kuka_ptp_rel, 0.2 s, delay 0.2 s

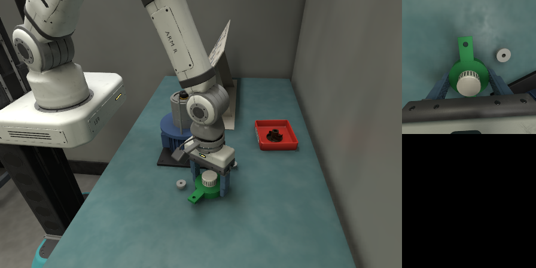R joints 21 44 112 0 24 -82, 520 -176 21, 0 0 -100, -88 48 0, 73. Torso joints 496. Base. Camera 581 -628 491, -14 81 -57, 99 15 -3

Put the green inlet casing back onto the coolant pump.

PTP_REL {A1 -0.23, A2 -5.63, A3 0.80, A4 0.04, A5 4.61, A6 -3.56}
GRIP(63.2)
